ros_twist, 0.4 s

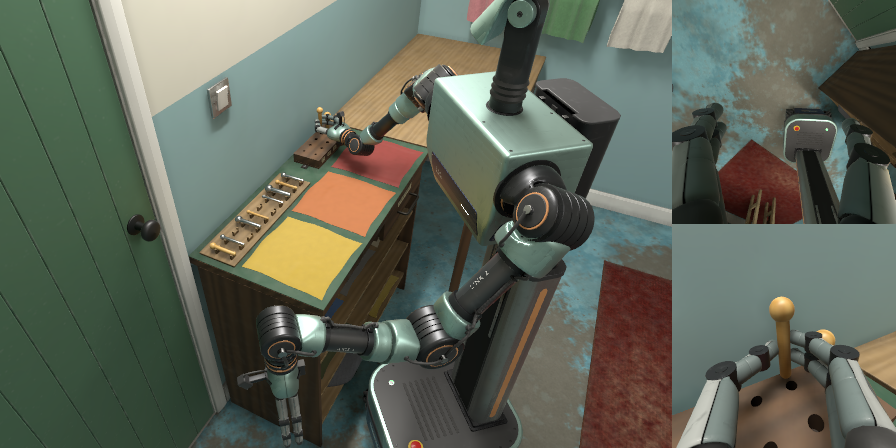R 226 -860 893, 41 -91 -4, -91 -41 0, 7, tips 0 -12 145, 12 12 147, -12 12 147. L 545 237 894, 0 0 -100, 0 -100 0, 126, tips 0 75 145, 12 -74 147, -12 -74 147. Base. Camera 581 764 1828, -19 -73 -66, -97 24 1

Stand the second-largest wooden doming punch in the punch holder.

right_twist: {linear: {x: -0.008, y: -0.006, z: -0.022}, angular: {x: -0.01, y: 0.00, z: -0.02}}
right_gripper: {position: 0.000}
right_thumb: {thumb_x: 0.000, thumb_y: 0.000, thumb_z: 0.000}
right_index: {index_x: 0.000, index_y: 0.000, index_z: 0.000}
right_middle: {middle_x: 0.000, middle_y: 0.000, middle_z: 0.000}
left_twist: {linear: {x: 0.000, y: 0.000, z: 0.000}, angular: {x: 0.00, y: 0.00, z: 0.00}}
left_gripper: {position: 0.126}
left_thumb: {thumb_x: 0.000, thumb_y: 0.000, thumb_z: 0.000}
left_index: {index_x: 0.000, index_y: 0.000, index_z: 0.000}
left_middle: {middle_x: 0.000, middle_y: 0.000, middle_z: 0.000}
cmd_vel: {linear: {x: 0.000, y: 0.000}, angular: {z: 0.000}}
